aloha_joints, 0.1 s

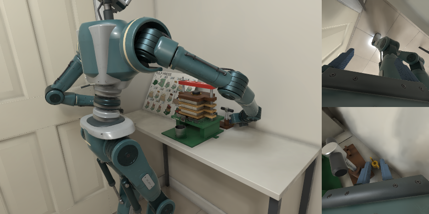R joints 54 40 -89 51 -15 37 -109, 588 -220 798, 45 73 -51, 85 -52 0, 26. L joints -49 19 2 124 -159 76 -156, 119 270 716, -3 -11 -99, 29 -95 9, 110. Torso joints 453. Base. Camera -377 -803 1239, 59 75 -30, 77 -63 -7
[-0.849, 0.334, 0.043, 2.169, -2.768, 1.323, -2.721, 1.00, 0.936, 0.695, -1.558, 0.893, -0.259, 0.651, -1.902, 0.23, 0.453, 0.000, 0.000, 0.000]

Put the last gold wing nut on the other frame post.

[-0.849, 0.334, 0.043, 2.169, -2.768, 1.323, -2.721, 1.00, 0.937, 0.698, -1.559, 0.898, -0.260, 0.649, -1.900, 0.00, 0.453, 0.000, 0.000, 0.000]
